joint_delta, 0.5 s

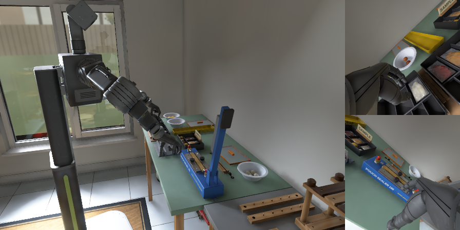R joints 17 87 -66 131 6 -55 100, 344 -358 142, 0 0 -100, 94 -34 0, 74, tips 13 -4 105, 20 83 106, 6 83 105, -9 34 55, -18 33 50. L joints 29 39 -34 71 50 -46 -4, 589 312 91, 0 0 -100, -96 26 0, 21, tips 12 -22 105, 20 -57 106, 5 -56 105, -8 -34 55, -18 -33 50. Torso joints 865. Base. Camera -105 -1188 652, 47 83 -32, 87 -50 -2

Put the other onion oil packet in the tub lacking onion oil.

R500500500500500500500499t500500500i500500500m500500500r500500499l500500500 L468441480615338439665498t500500500i500501500m500501500r500500499l500500500 B500500500
